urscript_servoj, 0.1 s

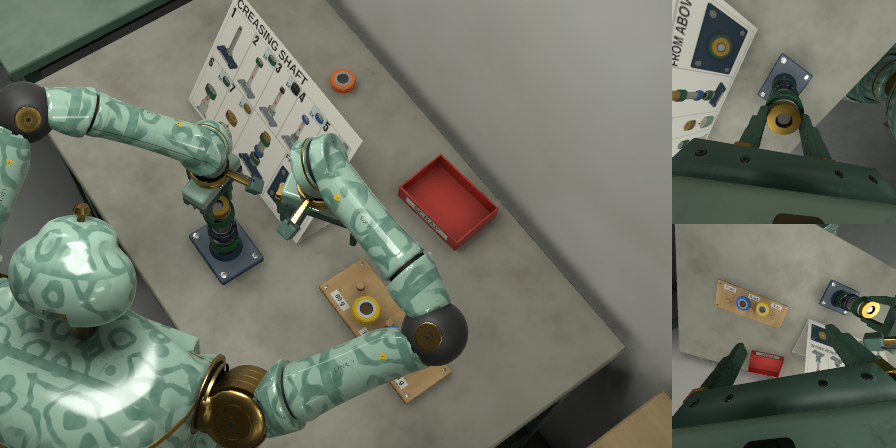R joints 142 52 -104 113 -101 123 -163, 394 -241 361, 0 0 -100, 0 100 0, 110. L joints 135 -1 -127 93 150 -68 165, 441 -23 196, 0 -1 -100, -97 24 0, 43. Torso joints 310. Base. Camera -235 -474 1760, 41 14 -90, 35 -94 2
servoj([2.4700, 0.9138, -1.8215, 1.9729, -1.7560, 2.1415, -2.8386]) # right
rq_move(0) # right
servoj([2.3489, -0.0259, -2.2139, 1.6268, 2.6220, -1.1843, 2.8759]) # left
rq_move(154) # left
set_torso([0.310])
set_base([0.000, 0.000, 0.0000])

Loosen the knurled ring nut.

servoj([2.4687, 0.9109, -1.8213, 1.9710, -1.7557, 2.1406, -2.8374]) # right
servoj([2.3510, -0.0212, -2.2153, 1.6311, 2.6116, -1.1830, 2.8701]) # left
rq_move(124) # left
set_base([0.000, 0.000, 0.0002])
